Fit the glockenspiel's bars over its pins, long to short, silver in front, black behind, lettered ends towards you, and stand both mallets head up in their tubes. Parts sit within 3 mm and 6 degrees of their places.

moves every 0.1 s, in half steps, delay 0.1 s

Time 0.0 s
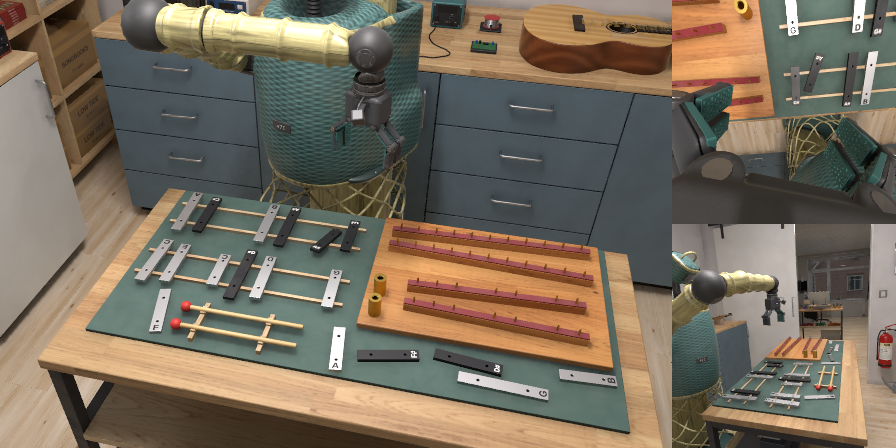C538 R520680541500600499419501559112e407627582

hold
B500500497
B500500491
B500500481
B500500471
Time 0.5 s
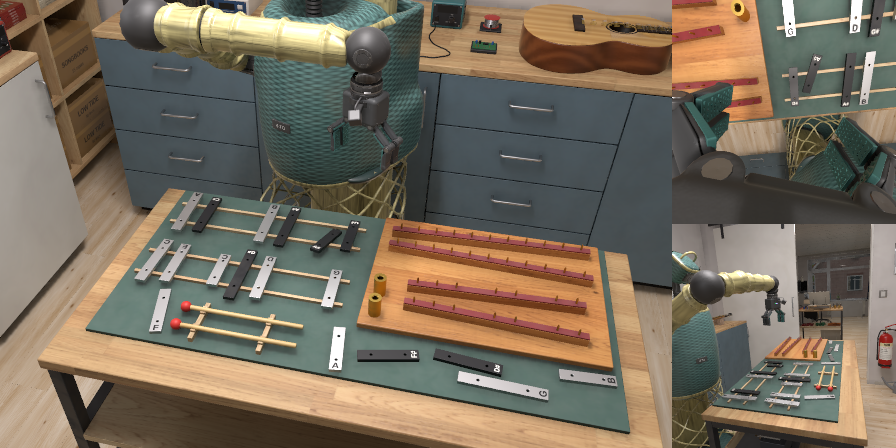C538 R518681540500600499420501560112e406627583

B500500462
R497500500 B500500454
B500500447
B500500440
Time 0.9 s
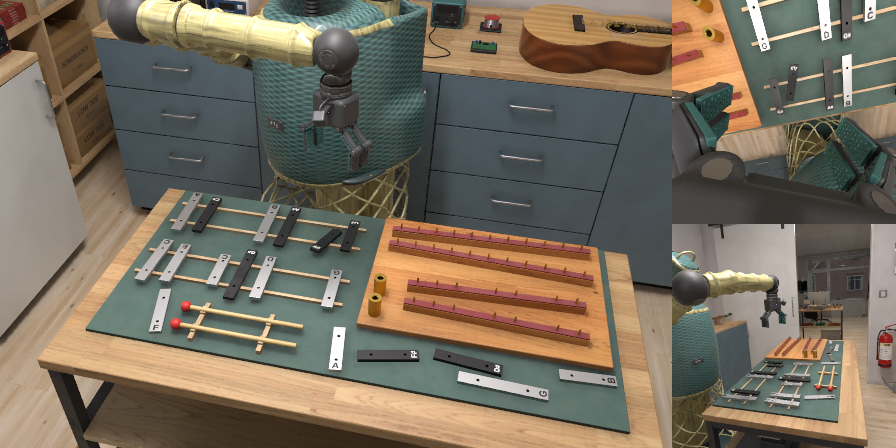C538 R501681539500600499428501569112e396627593

B500500433
R498498501 B500500428
B500500425
B500500422
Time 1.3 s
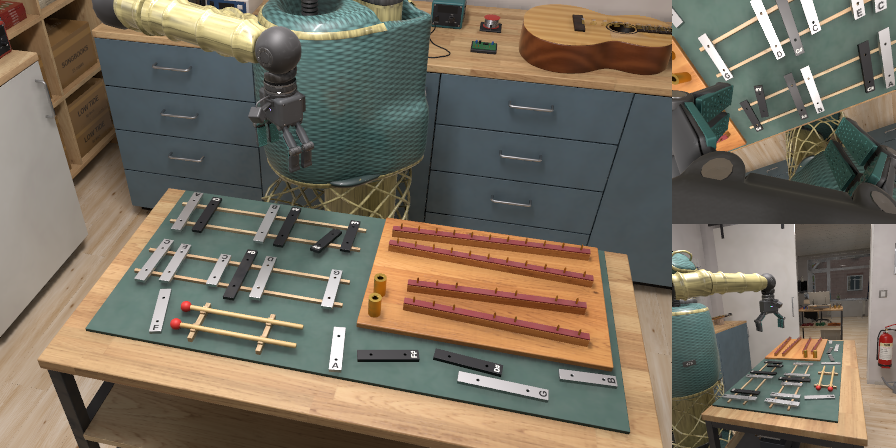C538 R472680541500600499444501583112e382627615

B500500420
R501500502 B500500419
B500500419
B500500421
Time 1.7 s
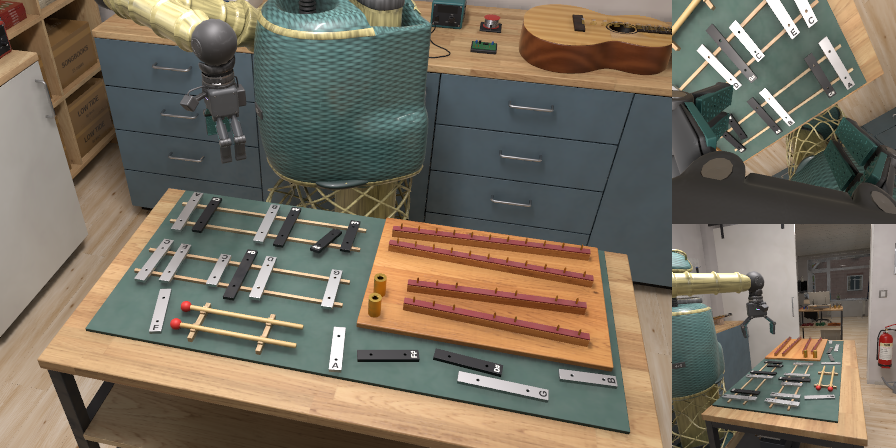C538 R441680551500600499465501594112e371627644

B500500424
B500500428
B500500433
B500500440
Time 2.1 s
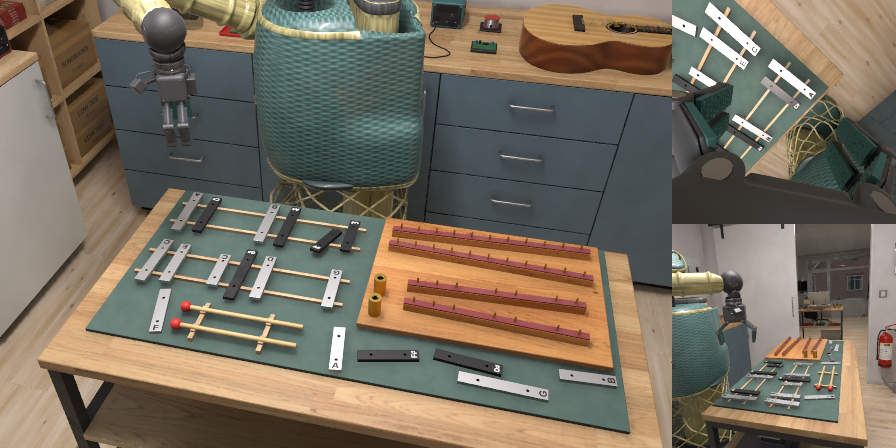C538 R415680567500600499487501599112e368627674

B500500446
R502500499 B500500453
R502500499 B500500461
B500500470
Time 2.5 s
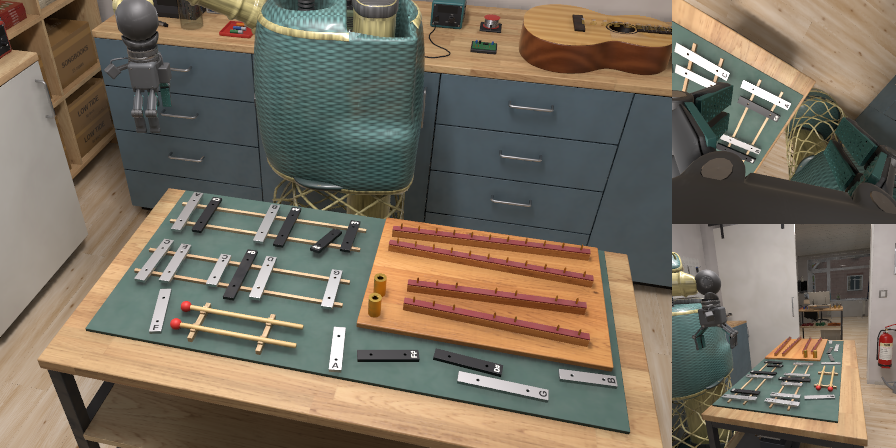C538 R400680581500600499503501600112e370627696

R500500497 B500500480
B500500489
R503500498 B497500497
B489500500
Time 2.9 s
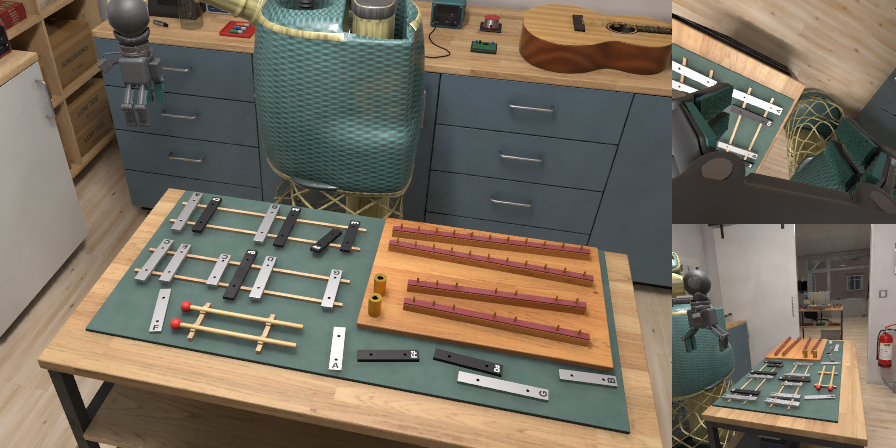C538 R395680586500600499508501600112e372627704

B477500501
B466500500
B455500500
B447500500
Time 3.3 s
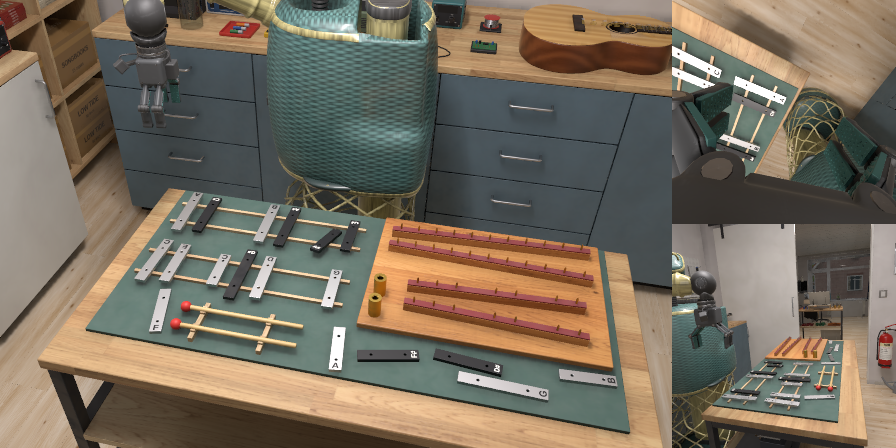C538 R407681585500600499508501600112e381627703

B441500500
B437500500
B435500500
B436500500
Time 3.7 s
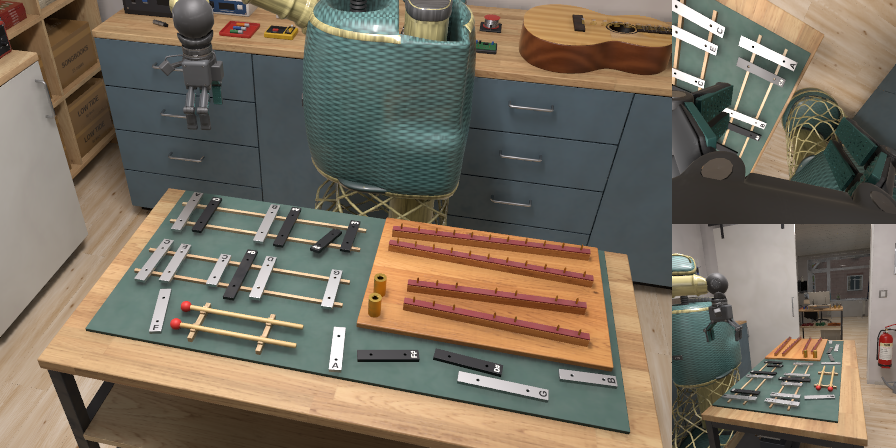C538 R433680583500600499508501600112e406627701

B439500500
B446500500
B454500500
B463500500
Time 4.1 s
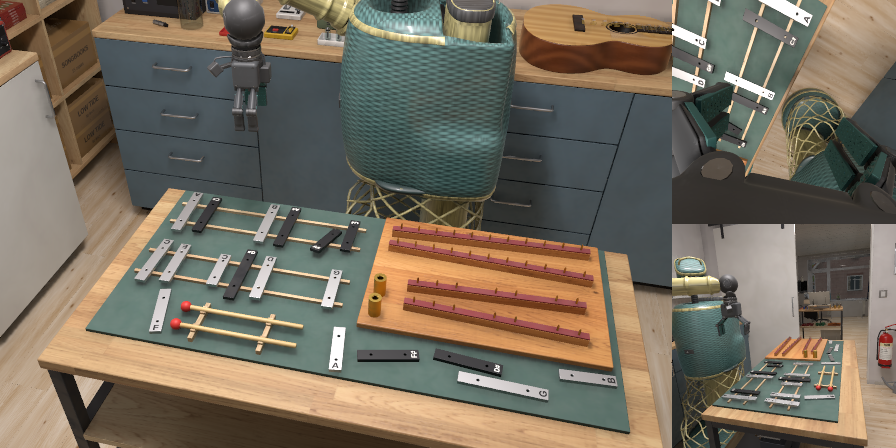C538 R458680581499600499508501600112e432627699

B474500500
B487500500
hold
hold
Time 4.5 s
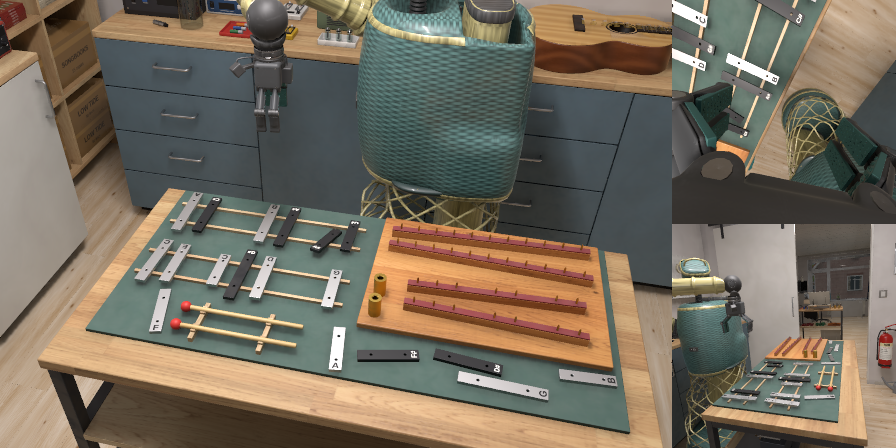C538 R467680580499600499508501600112e444627698

hold
hold
hold
hold
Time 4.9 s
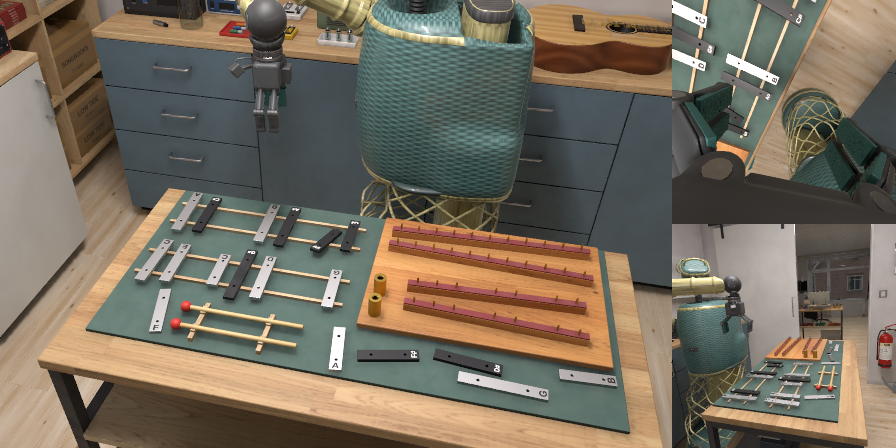C538 R467680580499600499508501600112e444627698

hold
hold
hold
B500500504
B500500510
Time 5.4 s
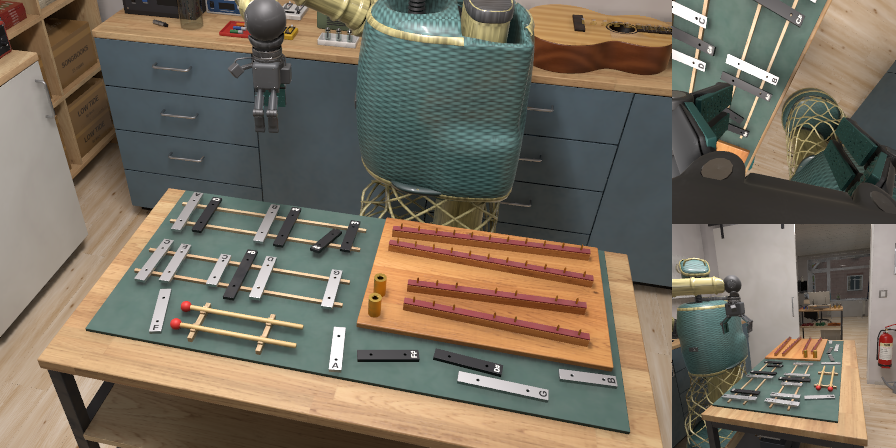C538 R467680580499600499508501600112e443627698

B500500517
B500500523
R502500499 B500500529
B500500535
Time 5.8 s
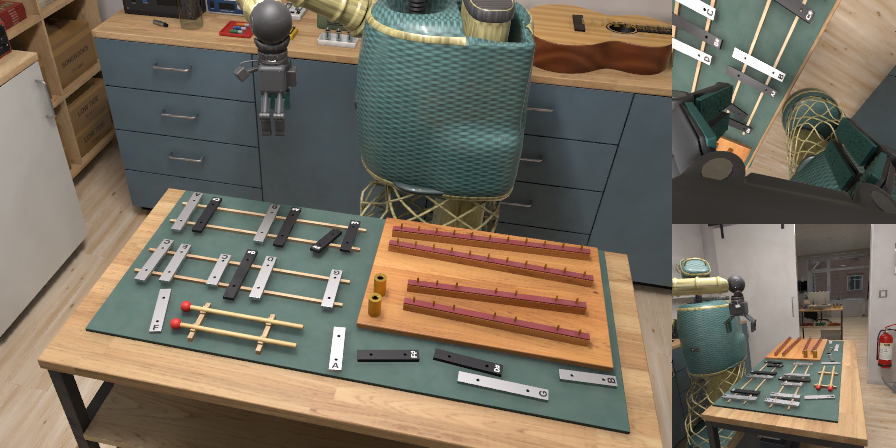C538 R471680576500600499504501600112e442627693

B500500542
B500500548
R502500499 B500500553
R502500499 B500500558
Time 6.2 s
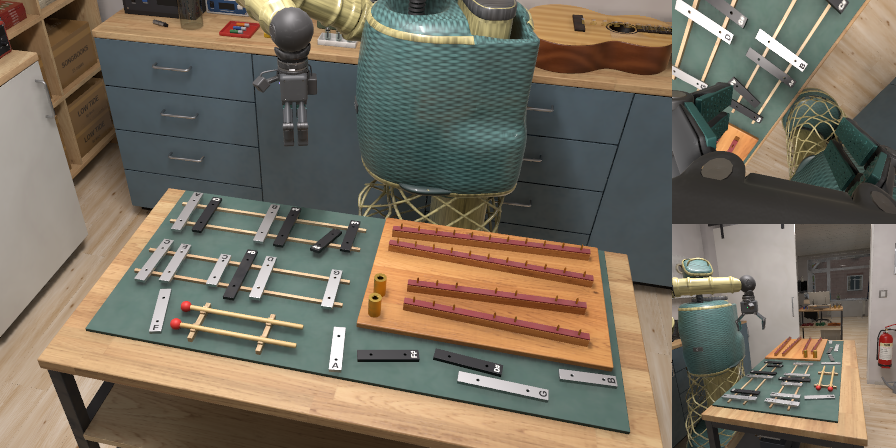C538 R483680564500600499491501600112e440627677

B500500563
B500500567
B500500570
B500500574
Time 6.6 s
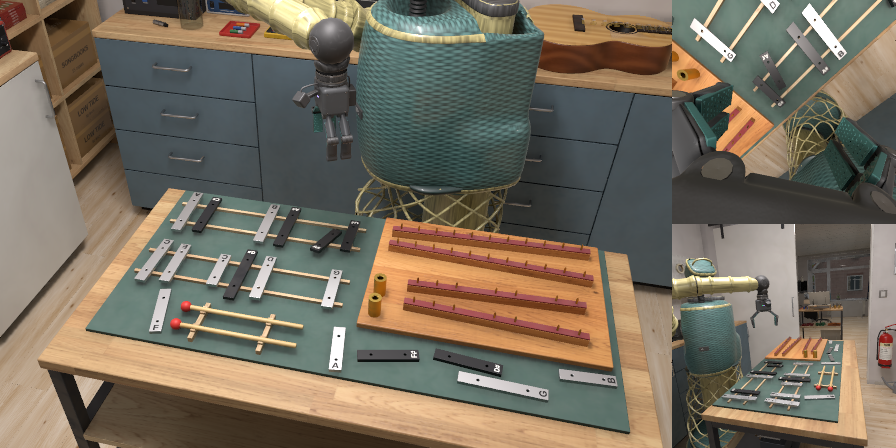C538 R504681550500600499473501596112e441627652

B500500578
R502500499 B500500579
B500500582
B500500584
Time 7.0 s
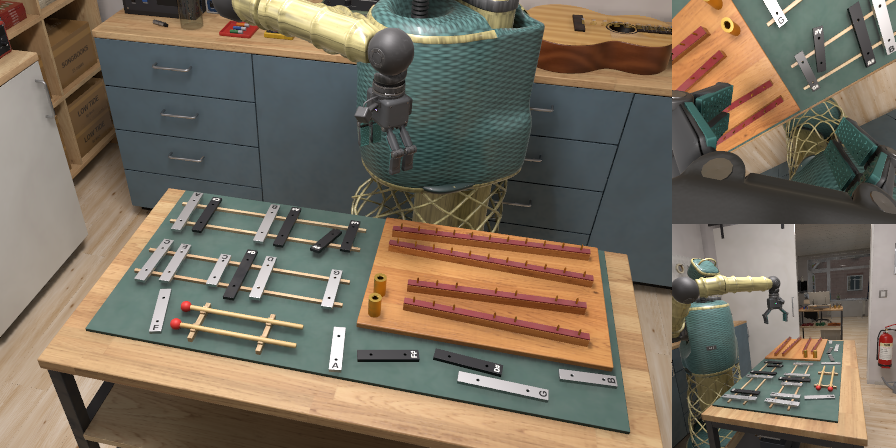C538 R533681538500600499452501587112e448627623

B500500585
B500500584
B500500585
B500500584
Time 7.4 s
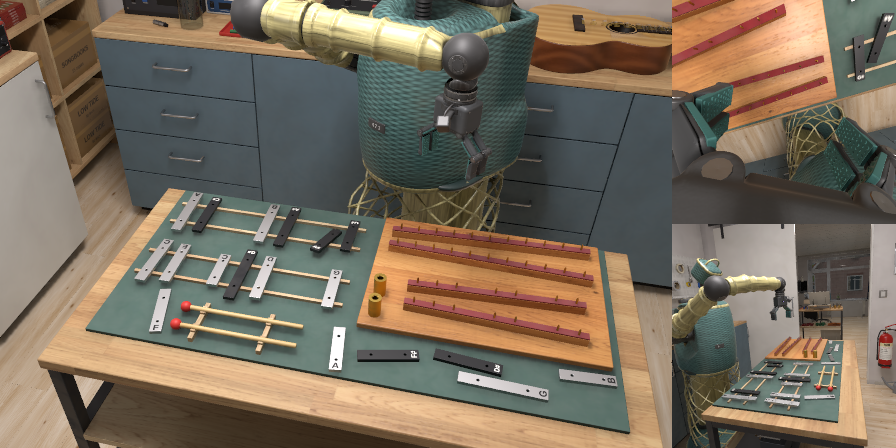C538 R567680533500600499431501572112e464627594

B500500584
B500500582
B500500579
B500500576
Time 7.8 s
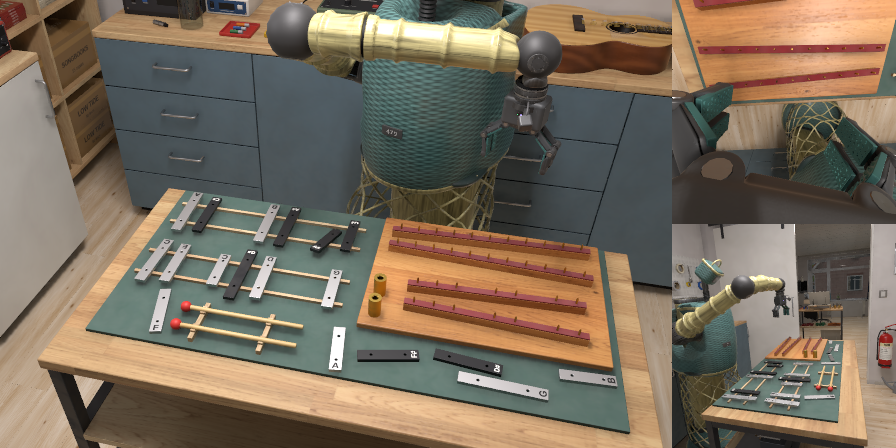C538 R601681537500600499415501553112e486627570

B500500574
B500500570
B500500565
B500500561
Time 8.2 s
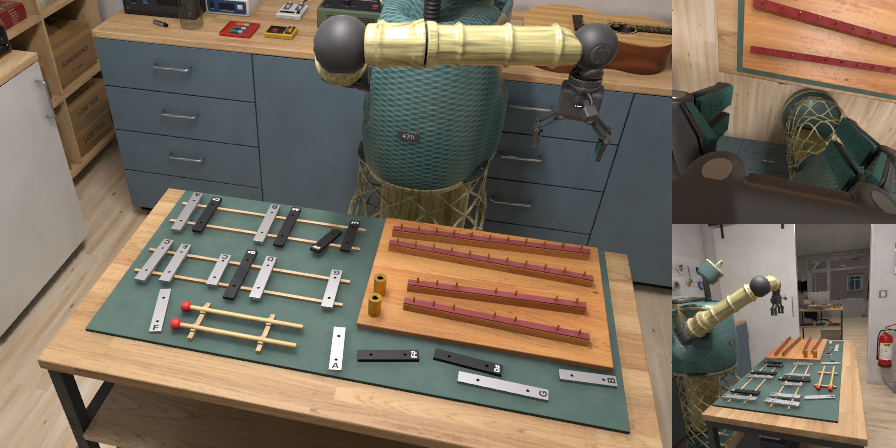C538 R630681548500600499405501532112e510627554

B500500557
B500500552
B500500546
B500500541
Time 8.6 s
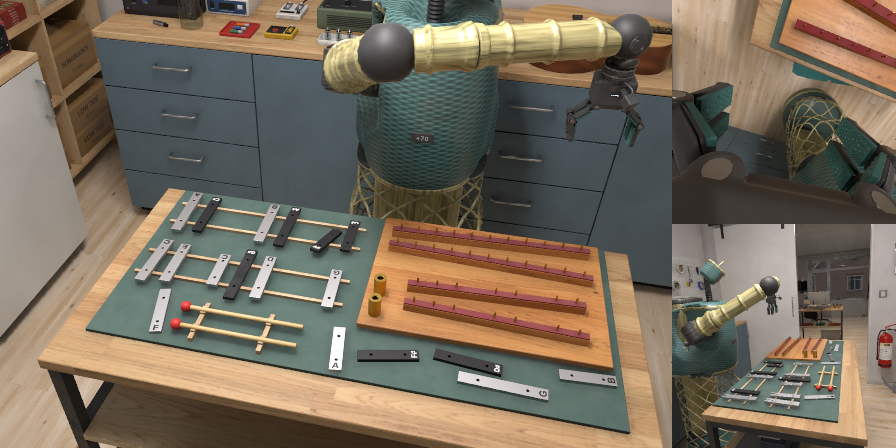C538 R650681560501600499401501515112e531627545

B500500535
R499500498 B500500529
B500500522
R497500500 B500500515
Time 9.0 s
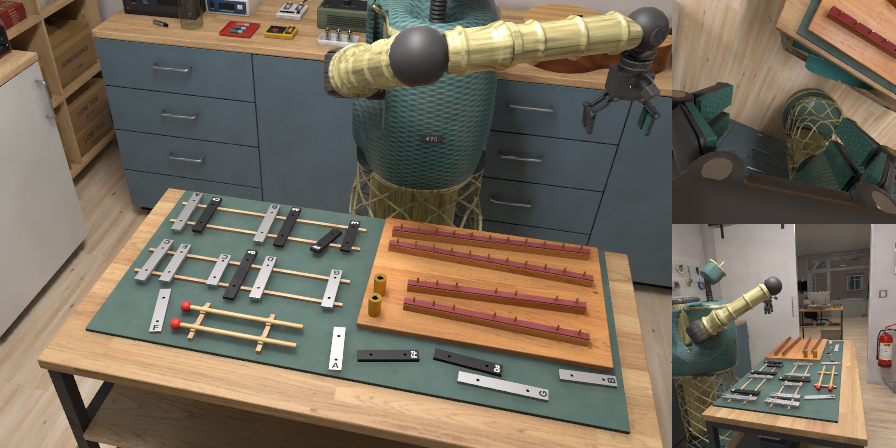C538 R661681569501600499400501504112e544627541

R497500500 B500500508
hold
hold
R487504480500502500500
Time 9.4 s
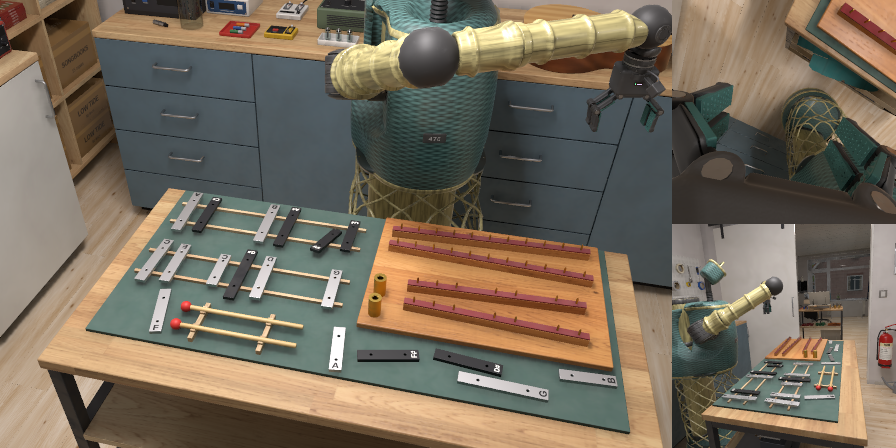C538 R664681572501600499400501501112e548627541

R474512455500504500494
R456518425500512500500
R446524405500522500493
R440526393500536500500
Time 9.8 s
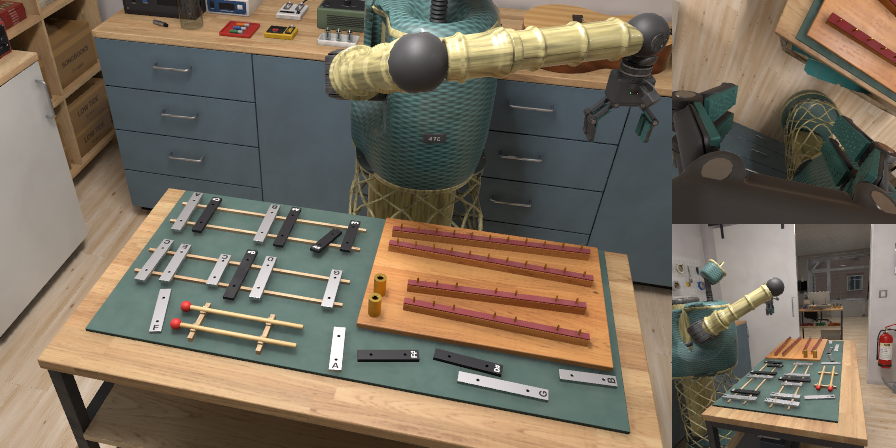C538 R658683563501600499400501506106e541629538

R437526390500544500496
R437526392500548500500
R437526392498550501496
R438526391498550501500
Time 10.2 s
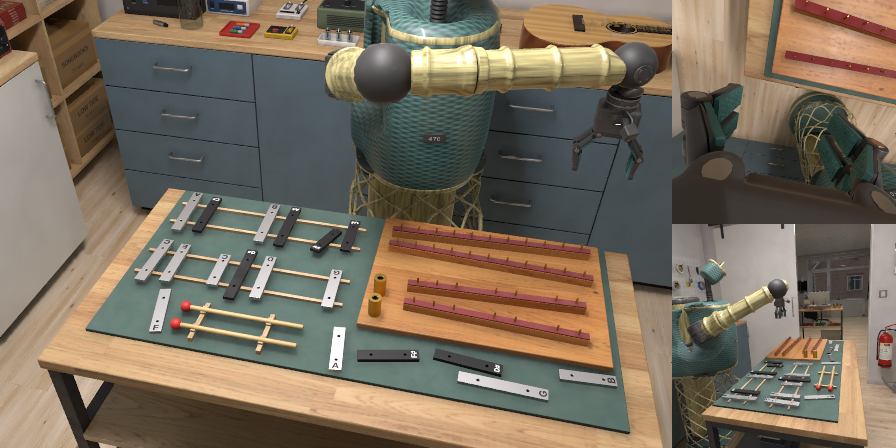C538 R645689539501600500407501536097e524632533

R437526390498550501496
R437526390498550501500
R437526390498550501496
R437526390498550501500
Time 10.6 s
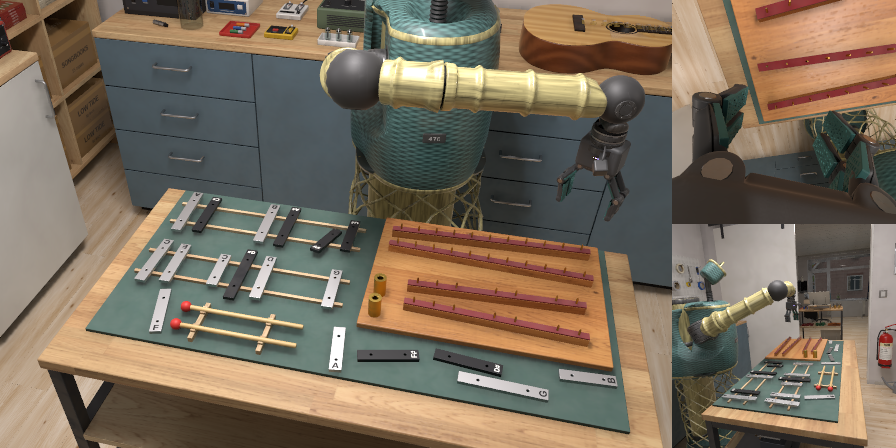C538 R631695515500600500427500568089e512634532

R437528390498550501495
R438528391497550500500
R438526391497550500496
R437526392498550501500
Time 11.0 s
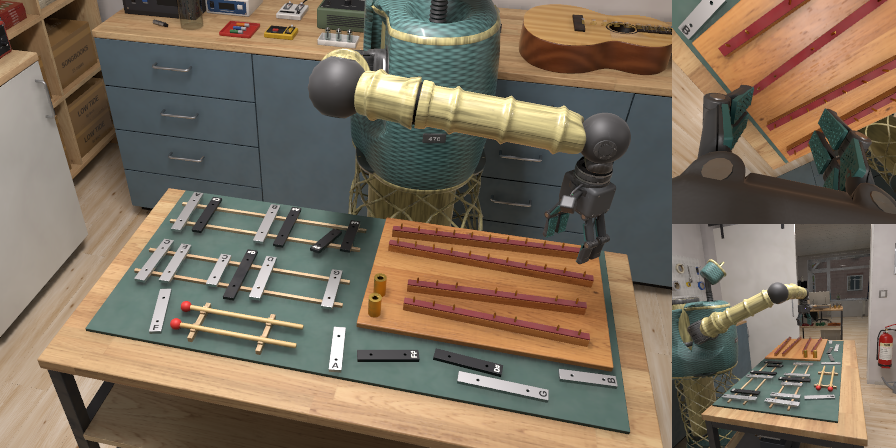C538 R617701491500600500458500591079e504638531

R438526391498548501496
R440526390498548501500
R440528390498550501496
R441530392497546500500
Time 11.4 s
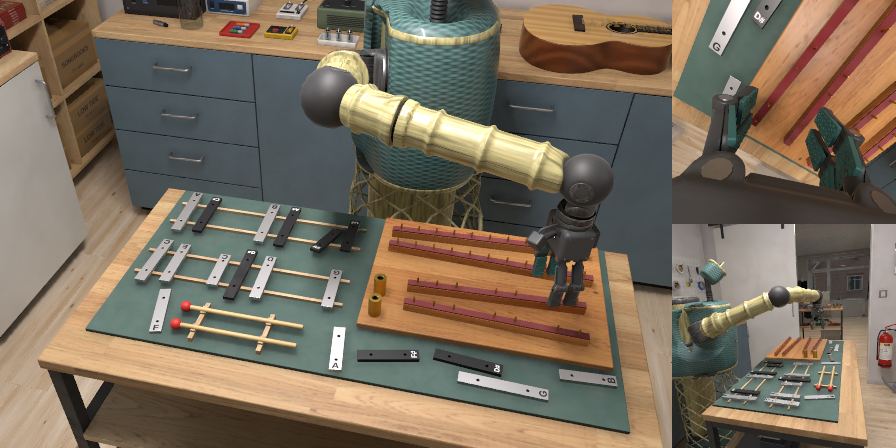C538 R603707467499600500494500600070e501643529

R442532396497540500500
R449534408498528501500
R460532423498516501500
R472528446
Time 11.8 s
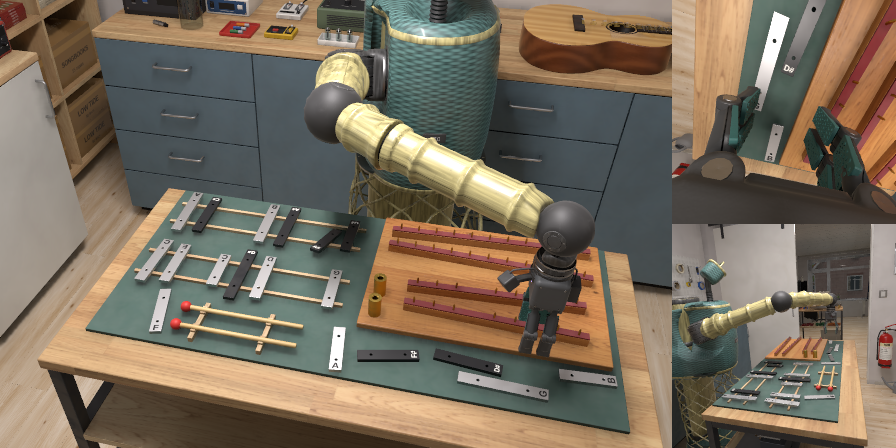C538 R590714444499600500524500597066e504650527

R482518466497502500497
R494510485
hold
R503498500
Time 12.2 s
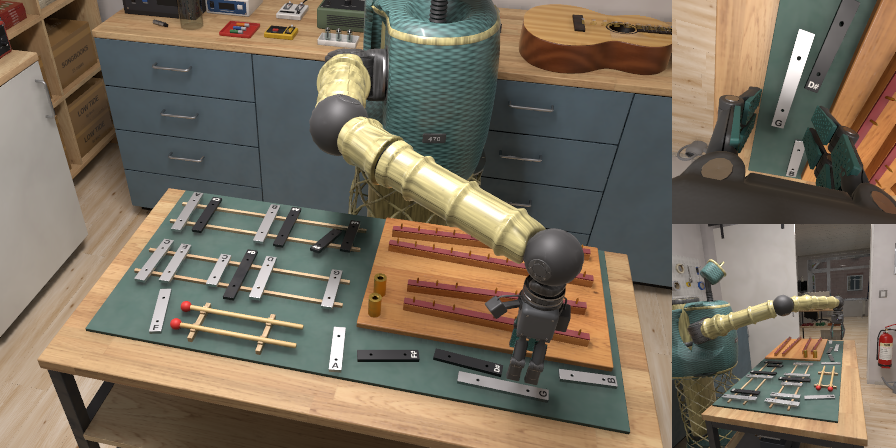C538 R585718436500600500528500596063e506655525

hold
hold
hold
R496510515516500495491
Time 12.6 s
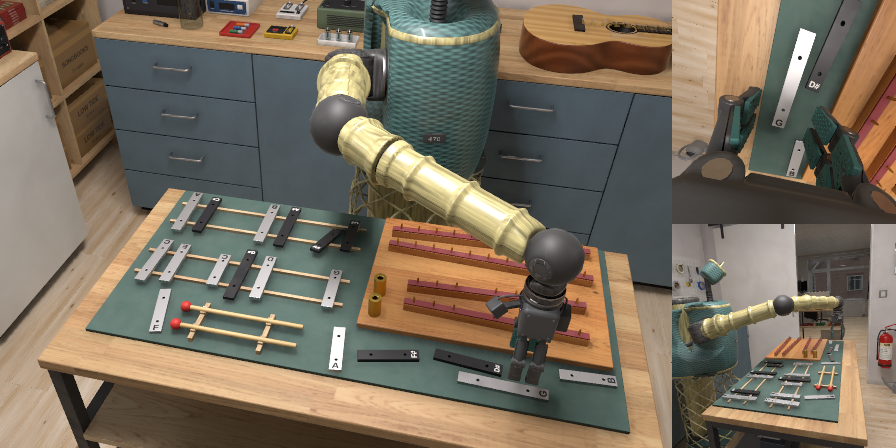C538 R585718436500600499527501596063e506654525

R492520533537500490479
R490528540552500486500
R491530542556498485493
R492536536543498488500
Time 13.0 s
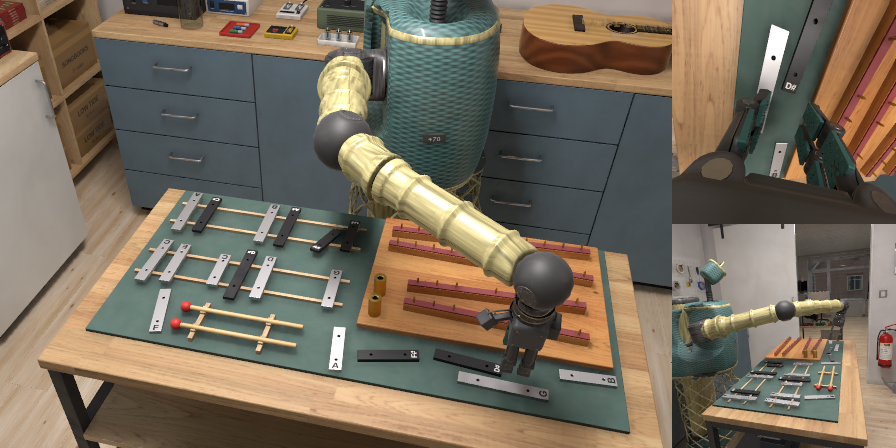C538 R583722442507596527526472592040e507662523

R493542528527500492500
R495538516
R500528507
R502520503
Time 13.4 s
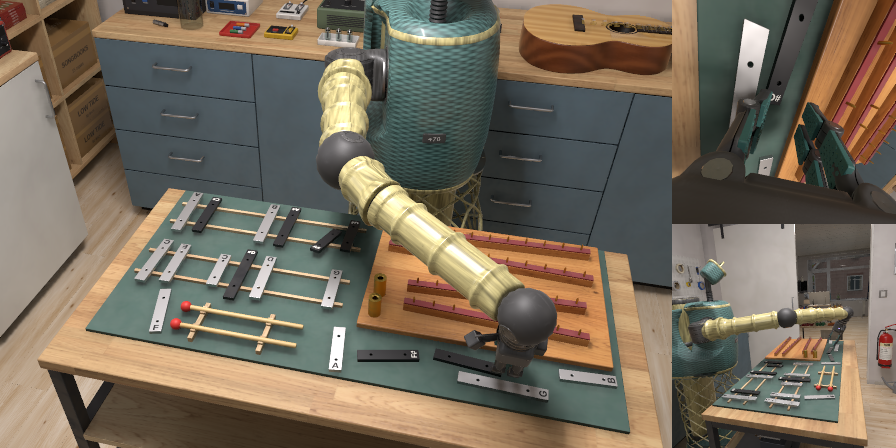C538 R582731447512590543524455586040e509672522

R501516502
R500510497
R499504496
R498500494
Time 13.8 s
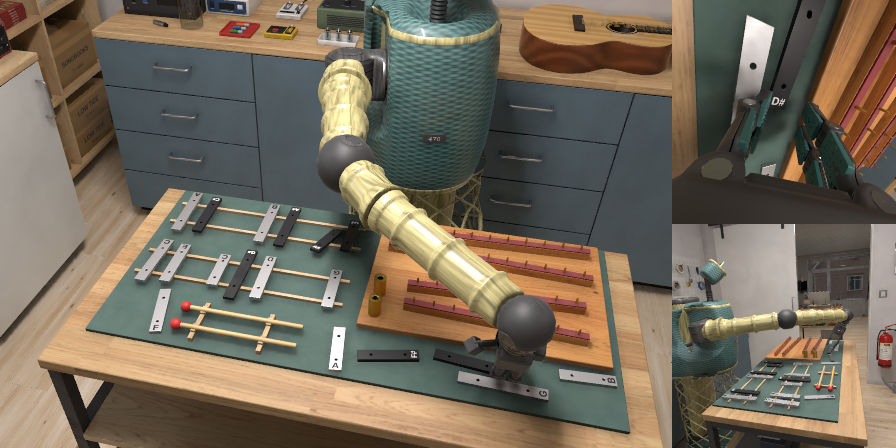C538 R582734447512589543524455586040e509674522

R497498492
R497500490
R499500488
hold
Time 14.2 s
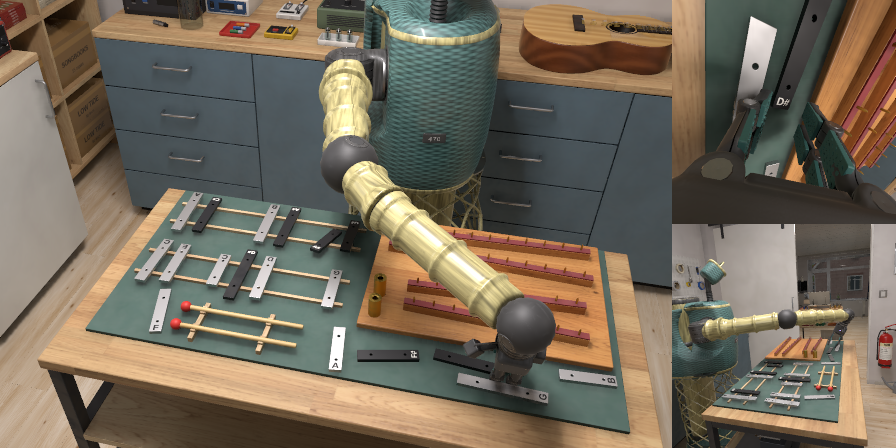C538 R582733445512590543524455586040e511675522

R499496498500500500504
R502476499496500501500
R504458492485500504516
R511454474461500512500
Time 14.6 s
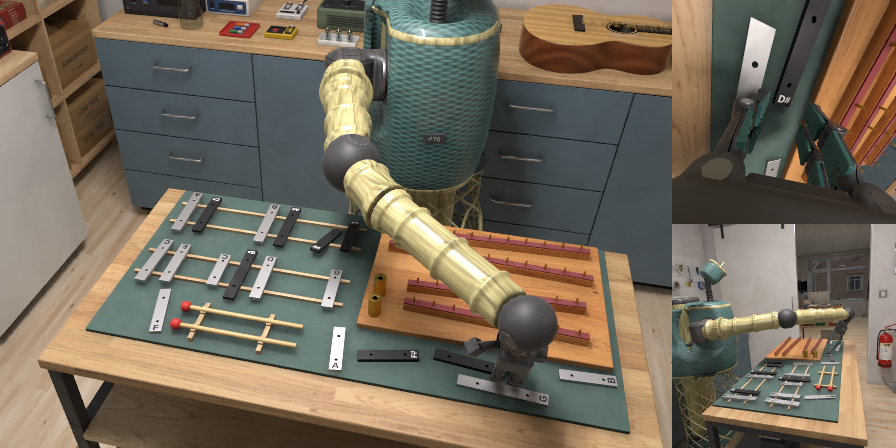C538 R582730444511591541524458587047e511674522

R516464461442500516509
R519472458444500515500
R515480464458500511500
R506492478478500507500
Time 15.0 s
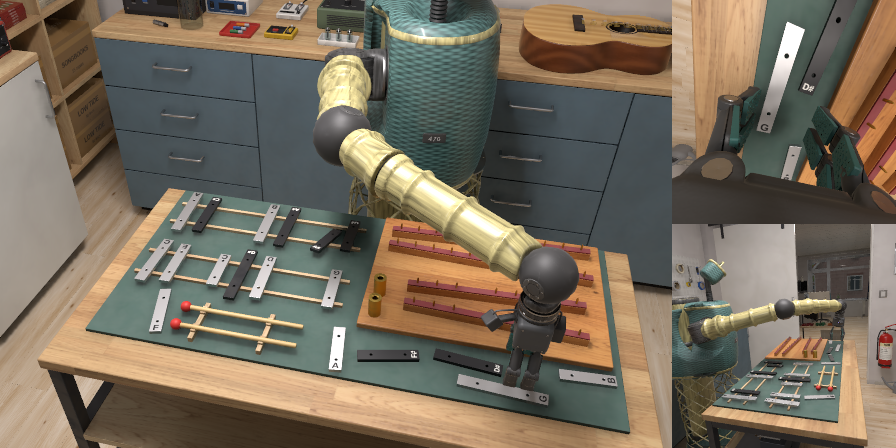C538 R585723436501600506527494596064e507660524

R501498492
hold
R503500500
hold
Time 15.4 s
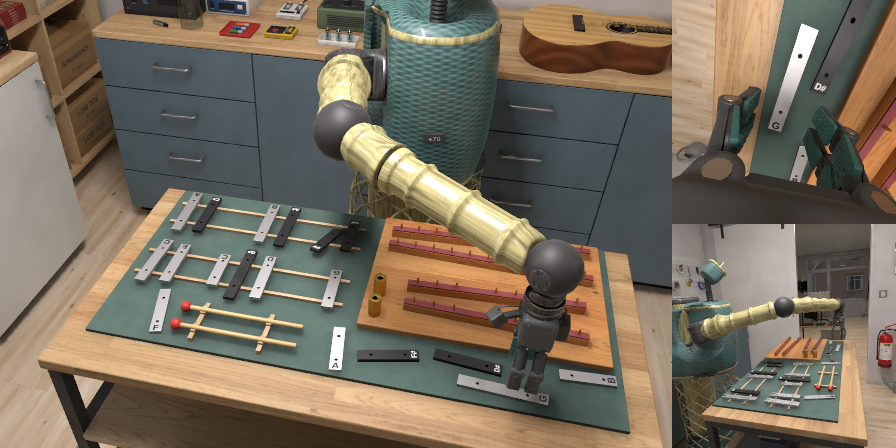C538 R585722434499600500527501596064e507657525

hold
R501500502
hold
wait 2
R484516505500502500476
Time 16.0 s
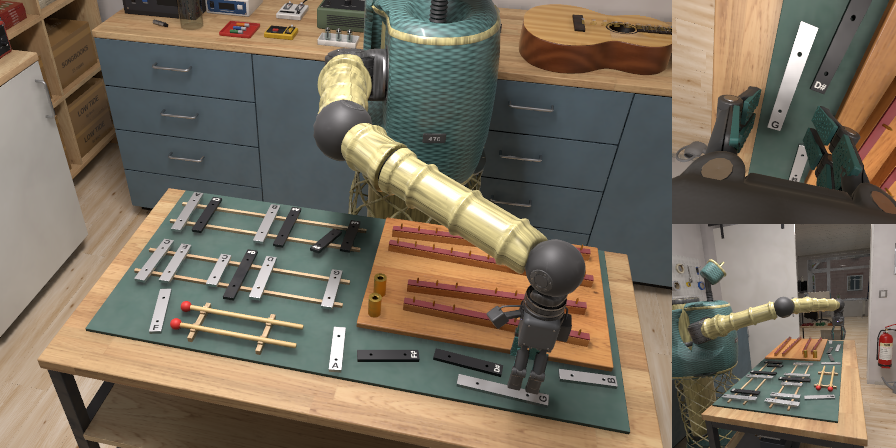C538 R586722434499600500527501596064e507657525

R467532510500504500471
R467550510
R478558507500502500500
R491552504500502500500
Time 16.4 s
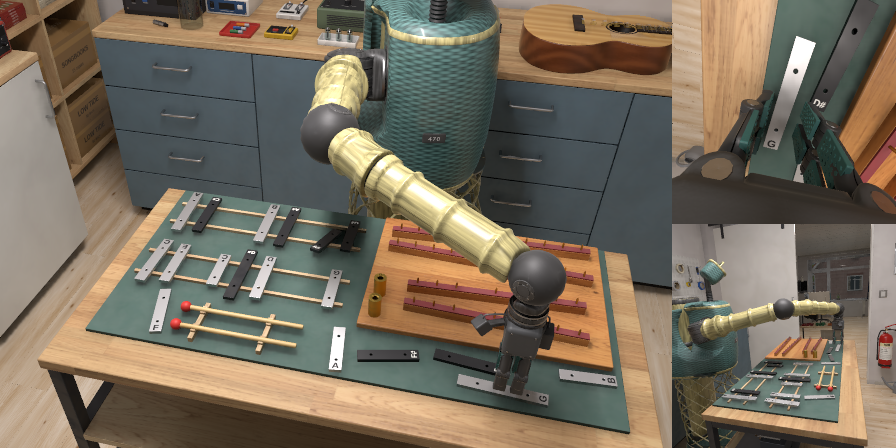C538 R580731436499600500529501596035e501659525

R497536502
R498518501
R497506500
hold
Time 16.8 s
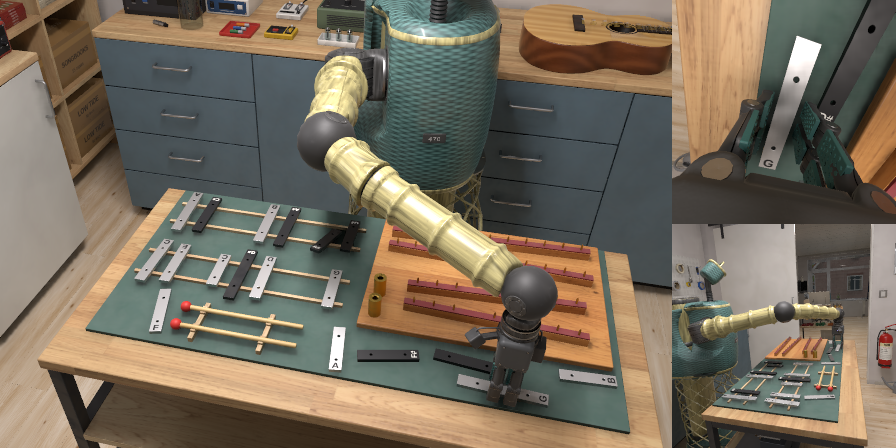C538 R579737436499600500530501596035e499663524

R500500500500500500479
hold
hold
R503500500
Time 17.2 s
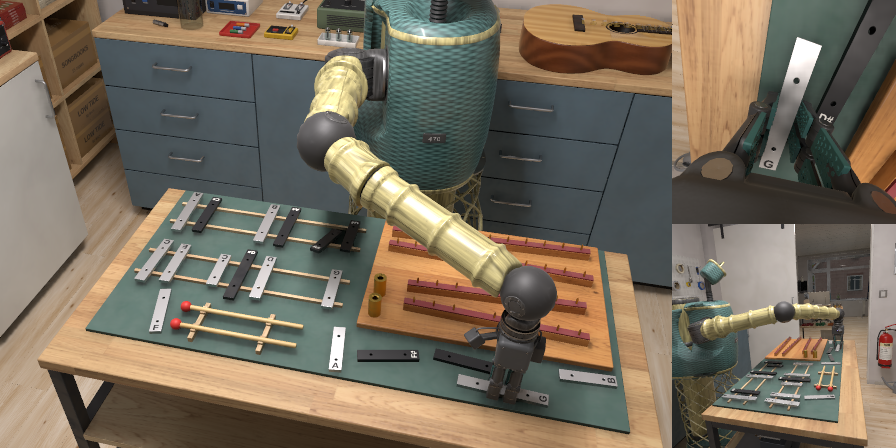C538 R579737436499600500530501596024e499663524

hold
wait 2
R501474502
R501444502
R507410510500494500500
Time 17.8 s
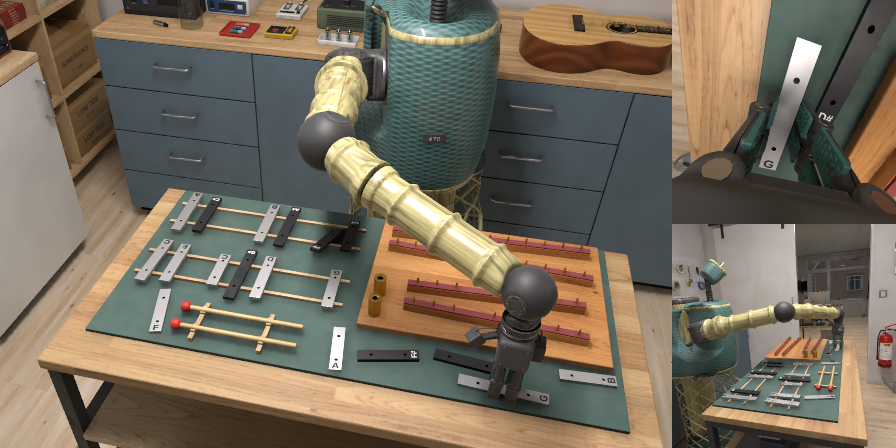C538 R579736436499600500530500596023e499662524

R519398526500486500500
R540416557500466500500
R562450589500446500500
R574478602501436502500
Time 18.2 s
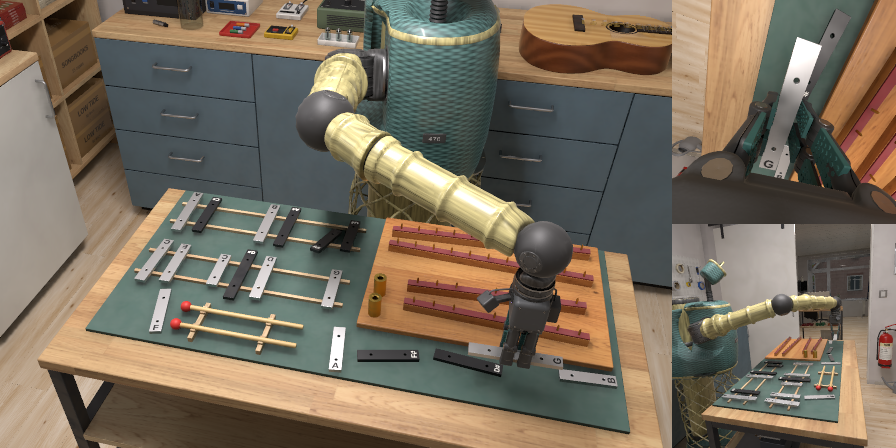C538 R584717443500600499517501599023e498652527

R579490606503430500500
R582498609502428499500
R582498609502428499500
R579496608503430500500
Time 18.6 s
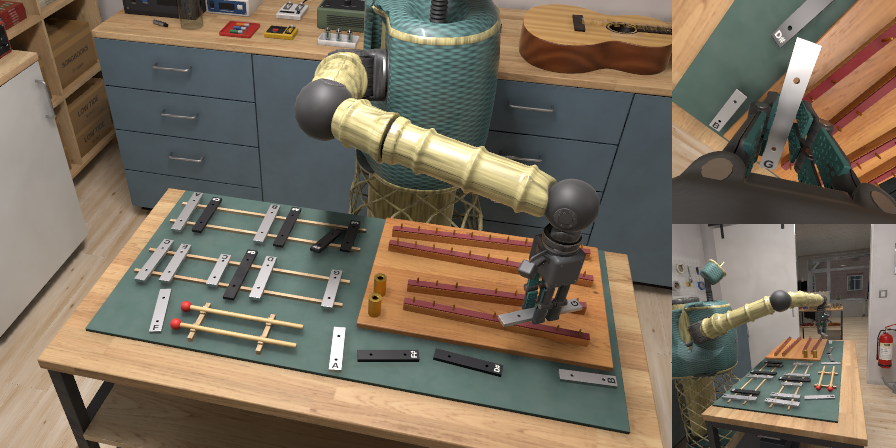C538 R601714465500600498466502594023e499647528

R580496607503430500500
R582498609502428499500
R582498609502430499500
R582496609502432499500
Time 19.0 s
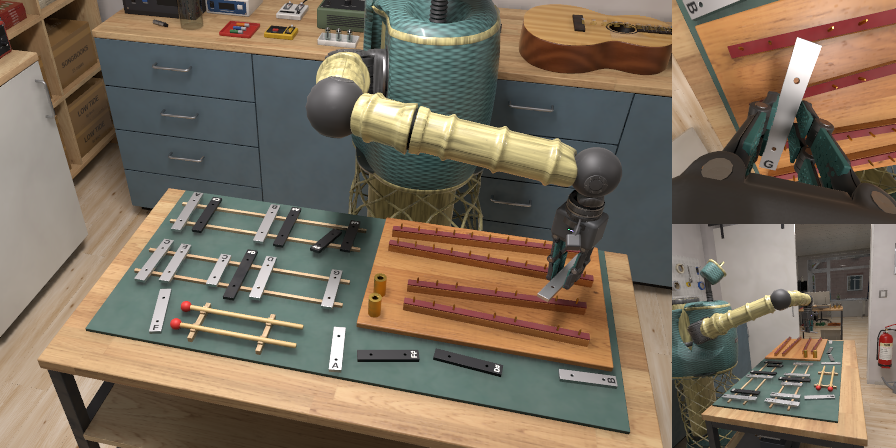C538 R618713489500600498423501564023e505646528

R578500604502440499500
R565518586502458499500
R545538564502480499500
R525546534502492499500
